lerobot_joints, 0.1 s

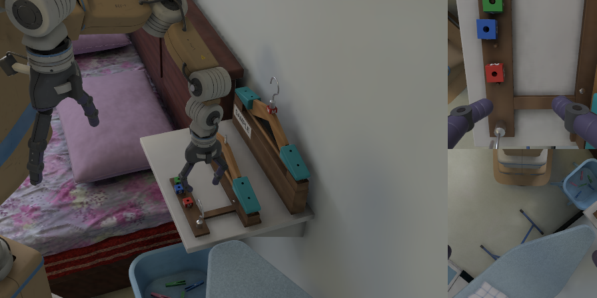R joints 154 -13 -108 79 -65 67 97, 284 12 537, 0 0 -100, 0 100 0, 126, tips 0 -74 146, 0 74 147. L joints 69 62 -104 92 -58 -11 -15, 319 447 85, 0 1 -100, 68 73 1, 54, tips 0 35 145, 0 -35 146. Torso joints 710. Base. Camera 742 -504 1108, -27 70 -65, 92 40 4
{"right_j1.pos": 153.6, "right_j2.pos": -13.0, "right_j3.pos": -108.5, "right_j4.pos": 79.3, "right_j5.pos": -65.5, "right_j6.pos": 66.7, "right_j7.pos": 97.1, "right_grip.pos": 100, "right_thumb_x.pos": 0.0, "right_thumb_y.pos": -74.4, "right_thumb_z.pos": 146.1, "right_index_x.pos": 0.0, "right_index_y.pos": 73.6, "right_index_z.pos": 146.7, "left_j1.pos": 69.4, "left_j2.pos": 62.1, "left_j3.pos": -103.7, "left_j4.pos": 91.6, "left_j5.pos": -58.1, "left_j6.pos": -10.9, "left_j7.pos": -15.4, "left_grip.pos": 42, "left_thumb_x.pos": 0.0, "left_thumb_y.pos": 35.3, "left_thumb_z.pos": 145.5, "left_index_x.pos": 0.0, "left_index_y.pos": -34.9, "left_index_z.pos": 146.5, "t1.pos": 709.7, "forward.pos": 0.0, "left.pos": 0.0, "turn_left.pos": 0.0}

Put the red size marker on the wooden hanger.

{"right_j1.pos": 153.6, "right_j2.pos": -13.0, "right_j3.pos": -108.4, "right_j4.pos": 79.3, "right_j5.pos": -65.5, "right_j6.pos": 66.7, "right_j7.pos": 97.1, "right_grip.pos": 100, "right_thumb_x.pos": 0.0, "right_thumb_y.pos": -74.4, "right_thumb_z.pos": 146.1, "right_index_x.pos": 0.0, "right_index_y.pos": 73.6, "right_index_z.pos": 146.8, "left_j1.pos": 65.5, "left_j2.pos": 63.8, "left_j3.pos": -104.2, "left_j4.pos": 96.8, "left_j5.pos": -54.8, "left_j6.pos": -14.7, "left_j7.pos": -13.3, "left_grip.pos": 43, "left_thumb_x.pos": 0.0, "left_thumb_y.pos": 35.4, "left_thumb_z.pos": 145.6, "left_index_x.pos": 0.0, "left_index_y.pos": -34.8, "left_index_z.pos": 146.5, "t1.pos": 709.7, "forward.pos": 0.0, "left.pos": 0.0, "turn_left.pos": 0.0}
